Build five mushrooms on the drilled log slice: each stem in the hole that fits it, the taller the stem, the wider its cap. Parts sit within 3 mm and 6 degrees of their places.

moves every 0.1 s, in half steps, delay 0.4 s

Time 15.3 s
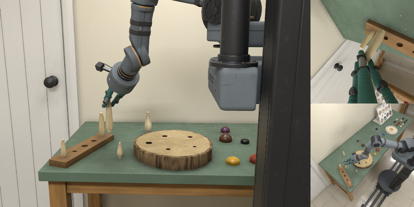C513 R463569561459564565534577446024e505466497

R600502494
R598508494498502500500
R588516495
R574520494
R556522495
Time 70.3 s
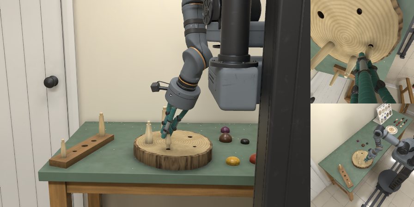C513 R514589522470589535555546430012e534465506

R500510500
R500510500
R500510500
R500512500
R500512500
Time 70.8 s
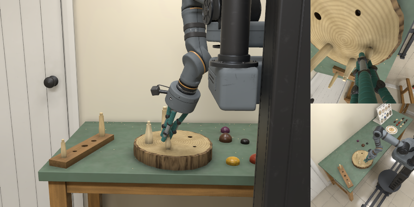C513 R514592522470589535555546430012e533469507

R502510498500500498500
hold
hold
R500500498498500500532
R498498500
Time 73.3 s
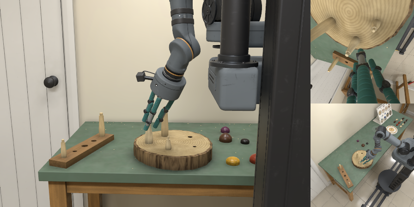C513 R498579523463586536558552437034e525457499

R401506496509482509500
R401508496509484509500
R403512496507484509500
R407514495507486509500e462540481
R418516499507488509500e470540482
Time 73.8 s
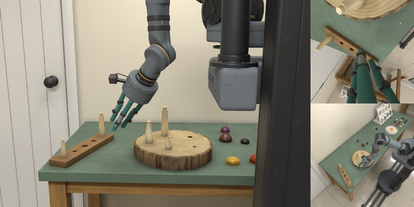C513 R471580522451579536562561451034e510462491

R429514496507490507500
R446514498504492506500
R460512499
R480506502502498502500
hold
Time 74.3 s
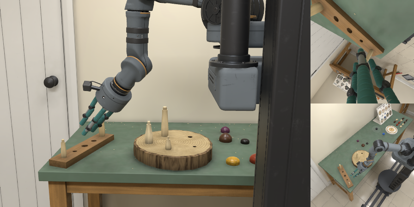C513 R446583521440573534563569463034e500471486

hold
hold
hold
R486510497
R469520492
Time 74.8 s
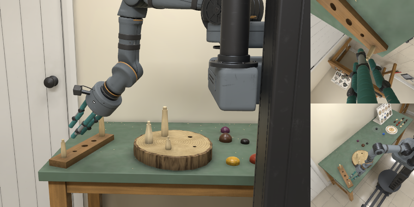C513 R439585521438571534563571467034e496476484

R459528489
R457530491
R463528495
R470524498
R480518502
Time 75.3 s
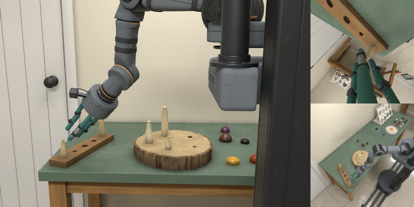C513 R435588520438571534562571467034e494478483

R488512501500500500466
R494506502
hold
hold
hold
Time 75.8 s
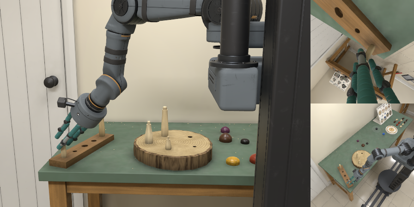C513 R426595519438571534563570467034e489487480

hold
hold
hold
hold
hold
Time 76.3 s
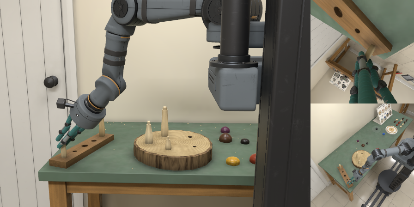C513 R426595519438571534563571467017e489488480

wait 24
R502480500
R506460500
R530454502
R556458503
R579462506500502500500
R593464507
R599466508500502500500
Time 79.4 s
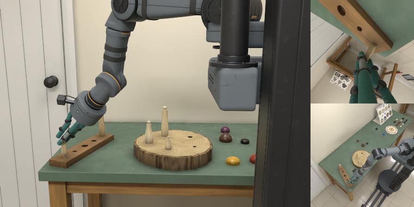C513 R427590519438571534562571467017e491481480

R599468508e561458531
R599470510500502500500
R599472508500502500500
R601478508
R601478510500502500500
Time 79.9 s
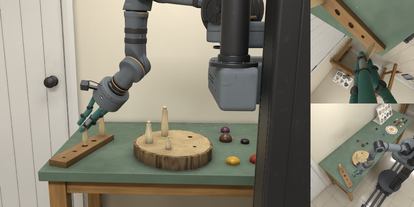C513 R447580520439571535562571466017e500470486

R603478510
R603480508500502500500e592482543
R603484508500502500500e603484528
R603488508500502500500e611486511
R605490508500502500500
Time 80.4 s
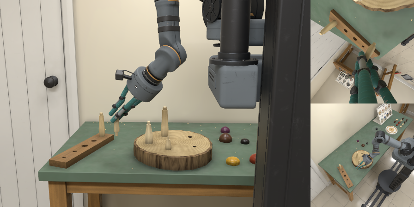C513 R474573522439571537561571465017e518462496

R607494507
R605502512500502500500
R605510510
R603520508500502500500
R597530506
